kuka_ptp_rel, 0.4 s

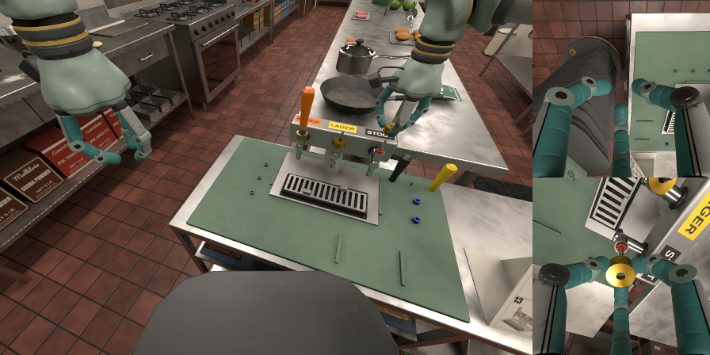R joints 125 41 -122 85 -97 104 -155, 534 -298 1083, 0 -1 -100, 93 -37 0, 28, tips 0 -23 146, 19 10 145, -19 11 145. L joints 120 49 -86 117 -107 131 35, 376 230 1146, 0 0 -100, 98 17 0, 28, tips 0 22 147, 19 -11 146, -19 -11 146. Torso joints 348. Base. Head 0 48. Camera 105 0 1381, 67 0 -75, 0 -100 0

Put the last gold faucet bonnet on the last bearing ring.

R: PTP_REL {A1 -0.54, A2 0.44, A3 0.31, A4 0.46, A5 -0.03, A6 -0.87, A7 0.30}
R: GRIP(13.1)
L: PTP_REL {A1 -0.02, A2 -0.01, A3 -0.04, A4 -0.06, A5 -0.03, A6 -0.01, A7 -0.06}
L: GRIP(27.3)
